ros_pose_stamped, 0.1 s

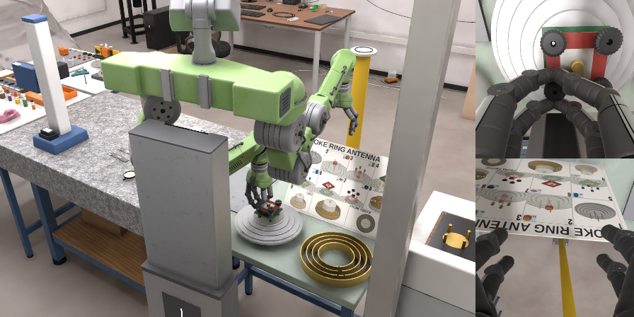R 590 -214 344, 0 0 -100, 0 100 0, 100, tips 18 -58 146, 18 58 147, -18 58 147, -18 -58 147. L 299 -32 125, 0 0 -100, -17 -98 0, 0, tips 19 3 146, 18 -6 146, -18 -5 146, -18 5 147. Base. Camera -971 -641 1139, 76 41 -50, 47 -88 -2
right_pose: {position: {x: 0.5900, y: -0.2138, z: 0.3442}, orientation: {x: 0.000, y: -1.000, z: 0.000, w: 0.001}}
right_gripper: {position: 0.1000}
right_thumb: {thumb_x: 0.0184, thumb_y: -0.0581, thumb_z: 0.1464}
right_index: {index_x: 0.0184, index_y: 0.0579, index_z: 0.1469}
right_middle: {middle_x: -0.0184, middle_y: 0.0579, middle_z: 0.1469}
right_ring: {ring_x: -0.0184, ring_y: -0.0579, ring_z: 0.1469}
left_pose: {position: {x: 0.2994, y: -0.0323, z: 0.1250}, orientation: {x: -0.996, y: 0.087, z: 0.001, w: 0.001}}
left_gripper: {position: 0.0000}
left_thumb: {thumb_x: 0.0187, thumb_y: 0.0033, thumb_z: 0.1457}
left_index: {index_x: 0.0184, index_y: -0.0064, index_z: 0.1463}
left_middle: {middle_x: -0.0184, middle_y: -0.0050, middle_z: 0.1460}
left_ring: {ring_x: -0.0184, ring_y: 0.0046, ring_z: 0.1465}
base: {forward: 0.0000, left: 0.0000, turn_left: 0.000}

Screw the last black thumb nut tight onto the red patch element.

right_pose: {position: {x: 0.5897, y: -0.2140, z: 0.3444}, orientation: {x: 0.000, y: -1.000, z: 0.000, w: 0.001}}
right_gripper: {position: 0.1004}
right_thumb: {thumb_x: 0.0184, thumb_y: -0.0583, thumb_z: 0.1471}
right_index: {index_x: 0.0184, index_y: 0.0582, index_z: 0.1469}
right_middle: {middle_x: -0.0184, middle_y: 0.0582, middle_z: 0.1469}
right_ring: {ring_x: -0.0184, ring_y: -0.0575, ring_z: 0.1469}
left_pose: {position: {x: 0.2991, y: -0.0326, z: 0.1244}, orientation: {x: -0.993, y: -0.122, z: 0.002, w: 0.001}}
left_thumb: {thumb_x: 0.0187, thumb_y: 0.0123, thumb_z: 0.1467}
left_index: {index_x: 0.0184, index_y: -0.0114, index_z: 0.1463}
left_middle: {middle_x: -0.0184, middle_y: -0.0121, middle_z: 0.1460}
left_ring: {ring_x: -0.0184, ring_y: 0.0116, ring_z: 0.1465}
base: {forward: -0.0001, left: 0.0000, turn_left: 0.000}
